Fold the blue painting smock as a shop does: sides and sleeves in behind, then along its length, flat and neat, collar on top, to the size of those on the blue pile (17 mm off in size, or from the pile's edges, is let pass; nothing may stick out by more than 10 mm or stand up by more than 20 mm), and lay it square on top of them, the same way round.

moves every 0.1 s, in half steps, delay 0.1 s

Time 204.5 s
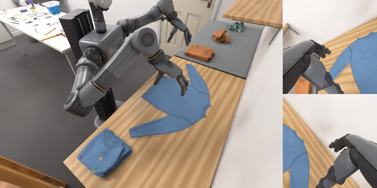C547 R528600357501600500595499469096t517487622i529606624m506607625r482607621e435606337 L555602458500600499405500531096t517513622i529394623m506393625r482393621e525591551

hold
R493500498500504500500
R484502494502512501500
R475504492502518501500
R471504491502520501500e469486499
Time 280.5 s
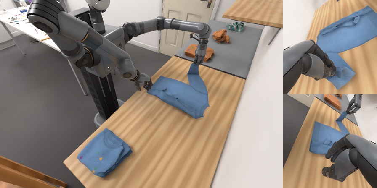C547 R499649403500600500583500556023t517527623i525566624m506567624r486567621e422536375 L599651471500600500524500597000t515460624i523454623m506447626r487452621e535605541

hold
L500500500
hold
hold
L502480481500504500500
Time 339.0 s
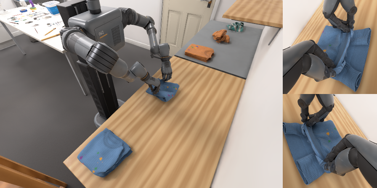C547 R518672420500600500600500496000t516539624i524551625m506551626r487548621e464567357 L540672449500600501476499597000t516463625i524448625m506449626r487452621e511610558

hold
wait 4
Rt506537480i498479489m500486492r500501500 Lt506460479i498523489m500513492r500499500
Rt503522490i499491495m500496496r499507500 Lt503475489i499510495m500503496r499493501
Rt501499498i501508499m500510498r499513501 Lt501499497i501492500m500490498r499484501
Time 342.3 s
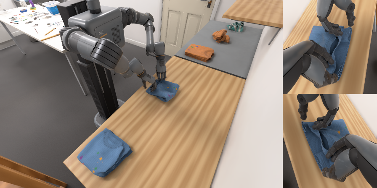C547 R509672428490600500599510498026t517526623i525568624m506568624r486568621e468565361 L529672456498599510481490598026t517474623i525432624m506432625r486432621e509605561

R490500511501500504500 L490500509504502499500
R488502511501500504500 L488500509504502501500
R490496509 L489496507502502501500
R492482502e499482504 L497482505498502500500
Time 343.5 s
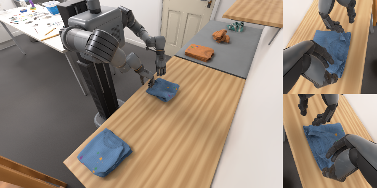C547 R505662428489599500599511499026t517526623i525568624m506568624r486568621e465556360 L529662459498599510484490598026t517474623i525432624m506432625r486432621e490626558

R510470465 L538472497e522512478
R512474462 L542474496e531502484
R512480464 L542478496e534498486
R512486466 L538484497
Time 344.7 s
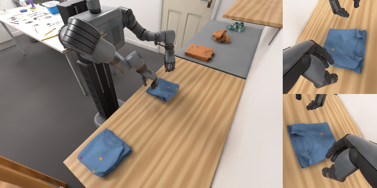C547 R509654415489599500599511499026t517526623i525568625m506568624r486568621e453547355 L543654458498599511484489598026t517474623i525432624m506432625r486432621e498630550

hold
hold
R515500492500500502500t500497500i500503500m500503500r500503500 L511500487502498500500t500503500i500497500m500497500r500497500
R531500484501500506500t500493500i501507500m500507500r499507500 L523500474506496501500t500507500i501493500m500493500r499493500
R542500480500502508500 L530500464509496502500
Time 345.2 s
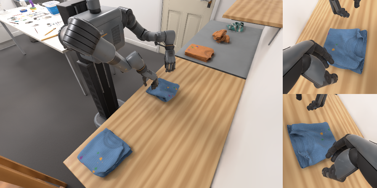C547 R511654414488599500599512499029t517524623i526569625m506570624r485569621e454546356 L545653456498599512483488598028t517476623i526431624m506431625r485431621e502630547

R548502478500502508500e523476529 L533502459509494502500
R551500480500502510500e526480531 L533500457509494502500
R551498480500502510500e522494523 L532500453509494502500
R551500480500502510500e525498525 L530500452511494502500
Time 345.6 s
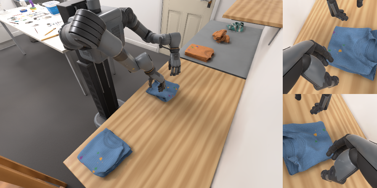C547 R521654410482598501598518498039t517519623i526575625m506575624r485575621e458542361 L551654449496598518479481596039t517481623i526425624m506425625r485425621e511629539

R553502479498504511500e529502526 L528500452511494502500
R553506481499504513500e532514523 L526504453511494502500
R550512486501504514500 L522512456513492501500
R545522491501506512500 L519522458511492502500
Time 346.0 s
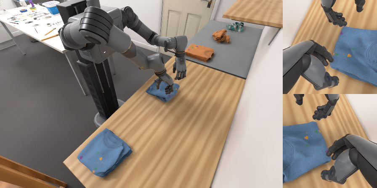C547 R532654406473596501596527496039t517519623i526575625m506575624r485575621e464543366 L558654438493596526475473593039t517481623i526425624m506425625r485425621e520628526

R541528492500506510500 L515528461511494502500
R536530495500504510500 L512530466509494502500
R528526497500504508500 L509526471507496502500
R514516499 L505516485504498501500
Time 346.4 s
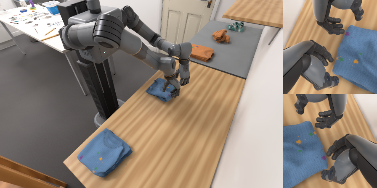C547 R541660404464593503593536493039t517519623i526575625m506575624r485575621e472550371 L561660430489593534471464589039t517481623i526425624m506425625r485425621e524627514

R504504499
hold
hold
hold
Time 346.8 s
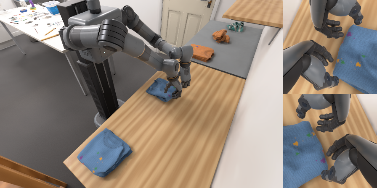C547 R543662404463593504592537491039t517519623i526575625m506575624r485575621e474553372 L562662428488593536470462588039t517481623i526425624m506425625r485425621e525627512

hold
R501504498t500496500i500503500m500503500r500503500 L501504498t500503500i500497500m500497500r500497500
R503510497 L501510496
R504514499t500497500 L501514496r500497500
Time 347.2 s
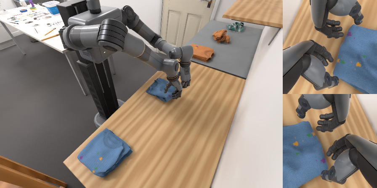C547 R543662404463593504592537491041t517518623i526575625m506576624r485575621e474553372 L562662428488593536470462588040t517482623i526425624m506425625r485425621e525627512

R504516499 L503516497
R503518497 L501518498
R503518497 L501518496
R502518500 L500518498
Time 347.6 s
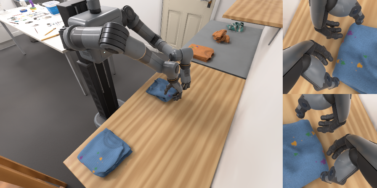C547 R544665403463593504592537491046t517516623i526577625m506578624r485578621e475556372 L563666427488593536470462588045t517484623i526422624m506422625r485422621e524628511

R500520500e508510508 L500518498
R500520500 L500520500
R500518500 L500520502
R498518500 L499518502
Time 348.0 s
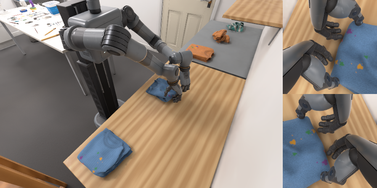C547 R545670403463593503592537491046t517516623i526577625m506578624r485578621e476559373 L563670427488593536470462588045t517484623i526422624m506422625r485422621e524629511

R497516503 L496516501
R497514503 L496514501
R498512500 L499512502
hold
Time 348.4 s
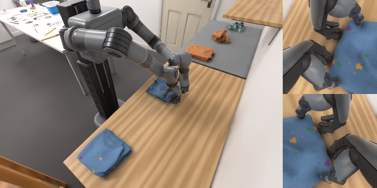C547 R544673403463593503592537491046t517516623i526577625m506578624r485578621e477561374 L562674427488593536470462588045t517484623i526422624m506422625r485422621e523630511

L498502500
hold
hold
Lt499501500
hold
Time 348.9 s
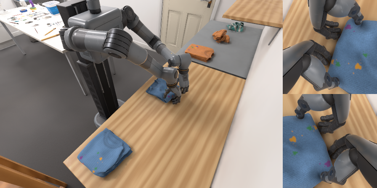C547 R544674403463593504592537491046t517515623i526578625m506578624r485578621e477562374 L562674427488593536470462588045t517484623i526422624m506422625r485422621e522630511

hold
hold
L498498500t500500501
hold
hold
Lt501500500
hold
Lt501500499
Lt500499499
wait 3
R496502501t500503500i500498500m500498500r500498500 L500500502t500498500i500502500m500503499r500502500
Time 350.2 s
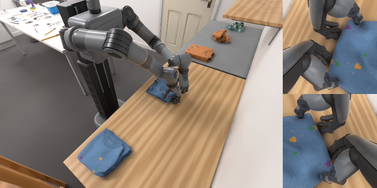C547 R544674403463593504592537491046t517515623i526578625m506578624r485578621e477562374 L562674427488593536470462588045t517484623i526422624m506422625r485422621e522630511

R494502501500500502500t500506500i500495500m500496500r500495500 L499502504t500495500i500505500m500505499r500505500
R496500501m500496500 L497502505m500505500
R497500503t500504500i500495500m500496500r500495500 L497500505502500501500i500504500m500504500r500505500
R494502501500500502500t500504500i500496500m500496500r500495500 L497500505t500497500i500504500m500504500r500505500
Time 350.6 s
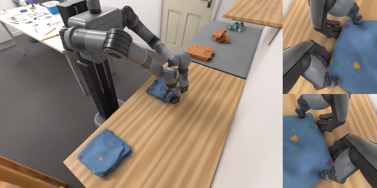C547 R543674404462592504592538491037t517520623i526573625m506574624r485573621e477562373 L561675428488593536470462588037t517480623i526426624m506427624r485426621e522630512

R496502501i500495500m500496500r500495500 L497502503t500497500i500504500m500504500r500505500
R496500501t500504500i500495500m500496500r500495500 L497502505502500500500t500497500i500504500m500504500r500505500
R494500501499500502500t500504500i500495500m500496500r500495500 Lt500496500i500504500m500504500r500505500
R494502501t500504500i500495500m500496500r500495500 L499502504502500501500i500505500m500504500r500505500
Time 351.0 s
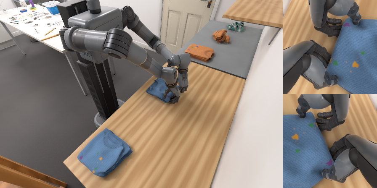C547 R542675404461592504591540491028t516524624i525568625m506569624r486566621e477562373 L561675429488592537471461587029t517477623i526431625m506433624r486433621e522630512

R497502503t500505500i500495500m500496500r500495500 L497502505t500496500i500505500m500504500r500505500
R496502501500500502500t500505500i499494500m500496500r500495500 Lt500496500i500505500m500504500r500505500
R494502501t500505500i499494500m500496501r500495500 L497500505t500496500i499505500m500504500r500505500
Rt500506499i499493499m500496500r500495500 Lt500496500i499506500m500504500r500506500
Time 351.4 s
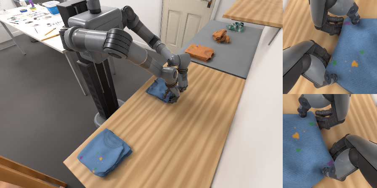C547 R541675404460591504591541491020t516527624i525563625m506564625r486560621e477562373 L560675430487592538471460587020t517473623i525435625m506438624r486440621e522630513

Rt501507500i499492499m500495500r500495500 Lt500495500i499506499m500504500r500506500
Ri499492499m500494499r500495500 Lt500495500i499507499m500505500r501506500
Rt501502500i500498500m500494500r500495500 Lt500494500i499507499m500505500r501506500
Ri500498499m500494500r500495500 Lt500494500m500505500r501506500
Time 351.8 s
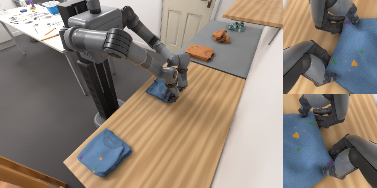C547 R541675404460591504591541491015t516529625i525560626m506560625r487555621e477562373 L560675430487592538471460587014t516471624i525439625m506442625r487446621e522630513

Rm500494500r500495500 Li500502500m500505500r500506500
Rm500493499r500495500 Lt501497499i500501499m500506499
Rt500503499m500492499 Lm500507499
Rm500492499 Lm500507499
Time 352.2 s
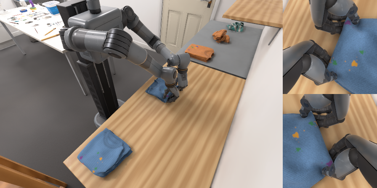C547 R541675404460591504591541491015t517527625i525560625m506555626r487549621e477562373 L560675430487592538471460587012t517471625i525439625m506446625r487452621e522630513

Rt500509498i500496499m500497498r500501500 Lt500497499m500507499
Rt501515497i499493498m500496497 Lt500489498i500505499m500502498r500497500
Rt501521495i499490497m500495496 Lt501483496i499509498m500503497
Rt502522494i499490497m500493497 Lt501479494i499511497m500504497r500498500
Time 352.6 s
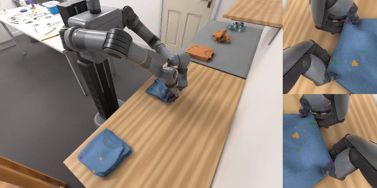C547 R541675404460591504591541491011t517529624i525559625m506554626r487549621e477562373 L560675430487592538471460587010t517470624i525440625m506448626r487452621e522630513

Li499511496m500506497
Rt502520494i499490497r500499500 Lt502481494m500507497r500501500
Ri499489496m500491496
Rt502520494
Lt502482494
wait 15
R498488499500500498500 L500488500498500499500
R498474499501500494500 L500474502496498499500
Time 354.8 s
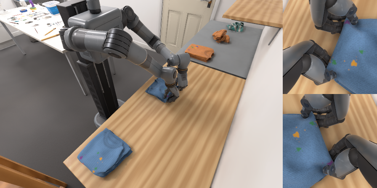C547 R541675404460591504591541491009t517531624i524558625m506555626r487549621e477562373 L560675430487592538471460587007t516467624i525441625m506446626r487451621e522630513

R498462500500502492500e489462497 L499462502493498498500
R496456501500502490500 L499456502491498496500
R496452501498502490500 L499452504491498496500
R495450503498502490500 L498450507491496498500
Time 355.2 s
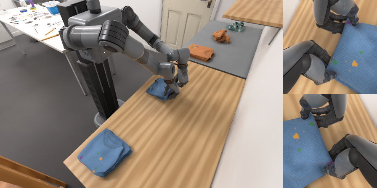C547 R540666405466594504593534490008t516531624i524557625m506555626r487549621e474554372 L560666430489594532469466589007t516467624i525441625m506446626r487451621e522629516

R495450503500502490500 L497450505491496498500
R494452501500504490500e478462493 L495452505491498496500
R492452502500504490500e478464495 L493452506491498496500
R491456504500502490500 L494456508491496498500
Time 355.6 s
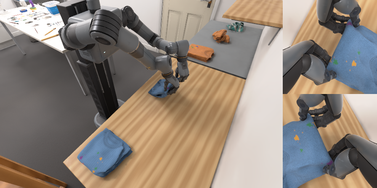C547 R539654405475597503596525487008t516531624i524558625m506555626r487549621e468544370 L559654431491597524466474590007t516467624i525440625m506446626r487451621e522629520

R493462506498502492500 L496462507491496498500
R495468503499502494500 L495470505493498498500
R496482501 L499482502
hold
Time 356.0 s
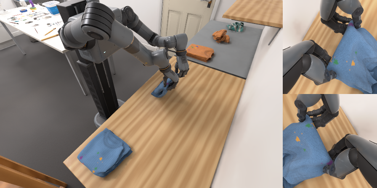C547 R538647406480598503597521486008t516531624i524558625m506555626r487549621e464540368 L558647432493598519464479591007t516467624i525440625m506446626r487451621e521628522

hold
hold
hold
hold
hold
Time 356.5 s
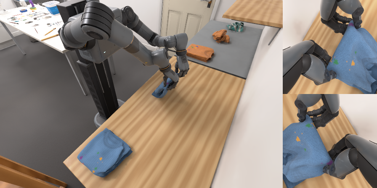C547 R538647406479598503597521486008t516531624i524558625m506555626r487549621e464540368 L558647432492598519464479591007t516467624i525440625m506446626r487451621e521628522

hold
R498488500500502498500 L500486502
R498474500 L500472502498502499500
R497464503500504498500 L500464500496504499500
R495462503500506498500e484474504 L500462500498506499500
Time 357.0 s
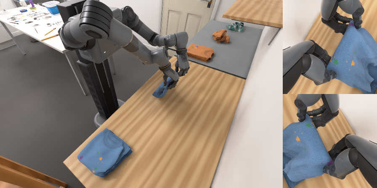C547 R538644406480598503597520485008t516531624i524558625m506555626r487549621e462537368 L558644432493598518465480591007t516467624i525440625m506446626r487451621e522627521

R497462503499506496500e483472506 L502462500498508499500
R497466503499508496500 L504466499496508499500
R495470503499512496500 L505470497496510501500
R493476504499514496500 L505476495498514500500
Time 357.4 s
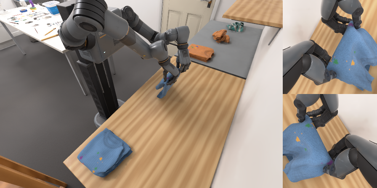C547 R538637407483598503596517480008t516531624i524558625m506555626r487549621e460533369 L558637432495598517469483594007t516467624i525440625m506446626r487451621e524626521

R491480506500518498500 L507480494498518499500
R490482509500522498500 L508482492496522499500
R490484511499524496500 L508484492496524501500
R490488511498524499500 L508488490498524500500
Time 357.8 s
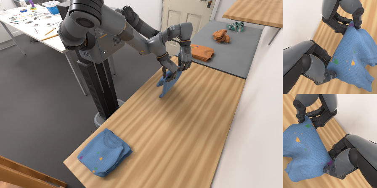C547 R536632409486599505593515467008t516532624i524557625m506555626r487549621e458530370 L560632430497599515482485597007t517466624i525440625m506446626r487451621e527623519

R490490511498524500500e505486519 L508490490498524500500
R492492510500522500500e507488519 L508494490498524500500
R493496512500522500500e508492517 L508496490500522500500
R494496510500522500500e508494517 L507496488500522500500
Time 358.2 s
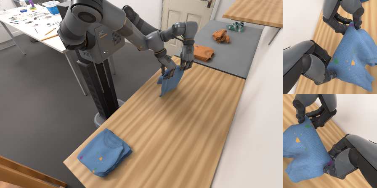C547 R534630411488599507586514450008t516532624i524557625m506555626r487549621e459528373 L562630428500599514500486599006t517466624i525440625m506446626r487451621e530620516

R494496510500520500500 L505496488500522500500
R496496509500520500500 L506496490500520500500
R496498509500520500500 L506498490500518500500
R497498511498518500500 L504498491500518500500
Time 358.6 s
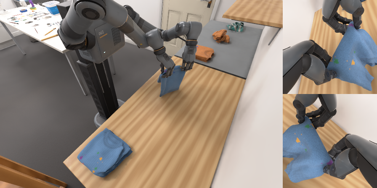C547 R533629414490599509575514436008t515532624i524557625m506555626r487549621e461527377 L563629425502599514518486597006t518466623i525440625m506446626r487451621e532617511

R498498509498516500500 L502498493500516500500
R498498509500514500500 L502498493500514500500
R498498507500510500500 L503500495500512500500
R499500504500508500500 L503498495500510500500
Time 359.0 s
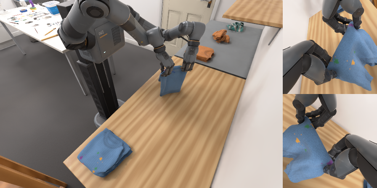C547 R533629416490599510568514428008t515532624i524557625m506555626r487549621e463527379 L564629424504599514528486595006t518466623i525440625m506446626r487451621e533616509

R499500502500506500500
hold
L500500500
hold
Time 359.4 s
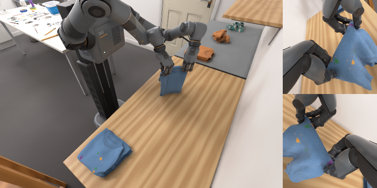C547 R533629416491599510565514425008t515532624i524557625m506555626r487549621e463527380 L565629423505599514532486593006t518466623i525440625m506446626r487451621e534615508

hold
hold
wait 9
B500500499
B500500494
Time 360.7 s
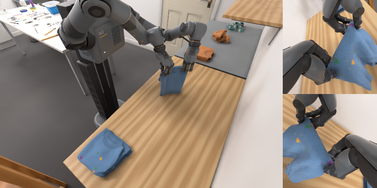C547 R533629416491599510565514425008t515532624i524557625m506555626r487549621e463527380 L565629423505599514532486594006t518466623i525440625m506446626r487451621e534615508

B500500484
B500500472
R497500497 L497500497 B500500461
L497500495 B500500452
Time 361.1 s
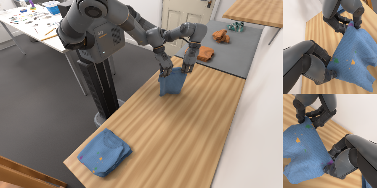C547 R531629412491599511561514422008t515532624i524557625m506555626r487549621e460527379 L563629418505599513536486592006t518466623i525440625m506446626r487451621e536615504

B500500444
R498498499 L500498498 B500500437
B500500431
B500500426
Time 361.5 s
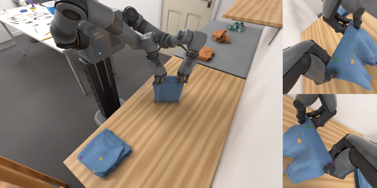C547 R519629395493599512548514413008t515532624i524557625m506555626r487549621e444527374 L552629395507599512551486585006t518466623i525440625m506446626r487451621e540615485

R498500499 L498498499 B500500424
B500500422
B500500422
B500500424
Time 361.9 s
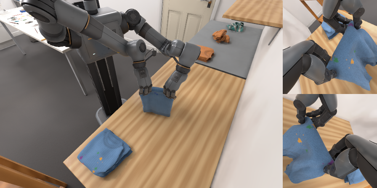C547 R500629375496599513527514405007t515532624i524557625m506555626r487549621e422527372 L531629367510599510569486571006t518466623i525440625m506446626r487451621e540615458

B500500427
B500500432
B500500438
B500500446
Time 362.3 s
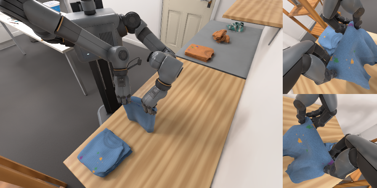C547 R474629359499599514502514401007t515532624i524557625m506555626r487549621e396527377 L503629344512599508584486552005t518465623i525440625m506446626r487451621e533615427

L502500501 B500500455
B500500465
B500500476
R503500503 B500500487
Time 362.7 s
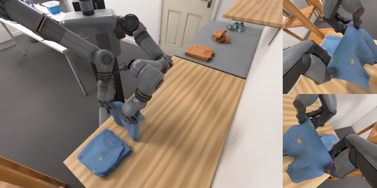C547 R460629354501599514489514402007t515532624i524557625m506555626r487549621e386527381 L486629335513599506590485540005t519465623i525440625m506446626r487451621e528615415

L505500503
R502498501
hold
L500498500
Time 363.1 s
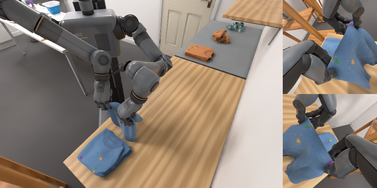C547 R458629354501599514488514402007t515532624i524557625m506555626r487549621e385527381 L485629335513599506591486539005t519465623i525440625m506446626r487451621e528615414

R498500500
hold
hold
hold
